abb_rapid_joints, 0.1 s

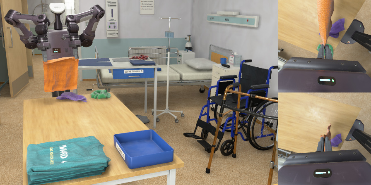R joints 138 25 -124 90 -75 38 41, 539 -150 1177, 10 4 -99, -95 -30 -11, 4. L joints 146 17 -123 103 -66 43 -82, 467 71 1177, 10 2 -99, -95 -30 -11, 4. Torso joints 760. Base. Camera 2735 -262 1530, -90 33 -27, 34 94 0
T_ROB_R: MoveAbsJ [137.9,25.4,-124.4,89.5,-74.5,38.2,40.7], vmax, fine, tool0;
T_ROB_R: g_MoveTo 3.8;
T_ROB_L: MoveAbsJ [146.3,17.1,-122.9,102.9,-65.8,42.6,-82.1], vmax, fine, tool0;
T_ROB_L: g_MoveTo 3.5;
Set_torso [760.3];
Set_base [0.0,0.0,0.0];

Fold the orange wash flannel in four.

T_ROB_R: MoveAbsJ [138.1,24.7,-122.2,91.7,-74.1,35.6,50.9], vmax, fine, tool0;
T_ROB_R: g_MoveTo 0.0;
T_ROB_L: MoveAbsJ [147.3,19.1,-126.7,102.2,-65.0,40.4,-92.5], vmax, fine, tool0;
T_ROB_L: g_MoveTo 0.0;
Set_base [-0.1,-0.1,0.0];
